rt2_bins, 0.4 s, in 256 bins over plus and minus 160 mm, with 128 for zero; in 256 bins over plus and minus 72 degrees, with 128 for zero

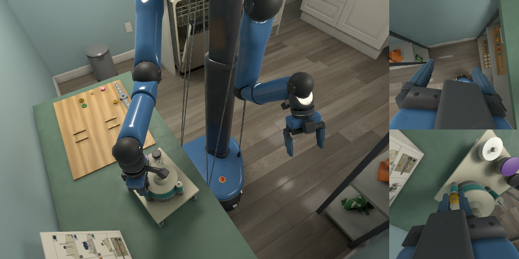R 623 84 166, 0 0 -100, -87 -50 0, 25. L 254 497 237, 24 40 -88, 66 -73 -15, 94. Base. Camera 838 447 930, -52 -35 -78, -52 86 -4

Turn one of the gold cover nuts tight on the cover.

0 128 128 128 128 128 39 147 128 128 128 128 128 128 0 128 128 128
